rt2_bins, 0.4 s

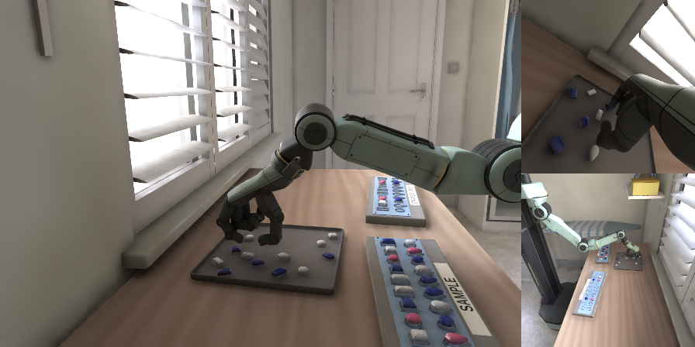R 777 168 30, 0 -1 -100, 100 -9 0, 17, tips 22 31 129, 23 82 131, 7 52 89, -13 48 80. Base. Camera 534 831 333, 31 -93 -22, -95 -31 -3

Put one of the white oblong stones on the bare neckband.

0 131 134 119 128 128 127 217 128 128 128 128 128 128 128 128 128 128 128 128 128 128 128
